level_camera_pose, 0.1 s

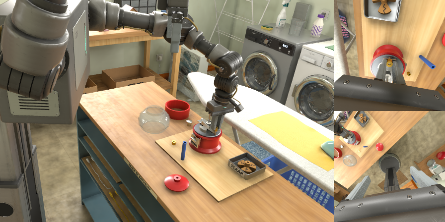R 35 248 824, 0 100 0, 7 0 -100, 110. L 263 695 1148, -3 100 4, -87 0 -49, 17. Base. Camera 828, 4 49 87, 100 -8 0
R509562456500600500507500400110 L566674537497600504413500451017 B500500500

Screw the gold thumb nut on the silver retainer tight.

L566674537498600505408500460009
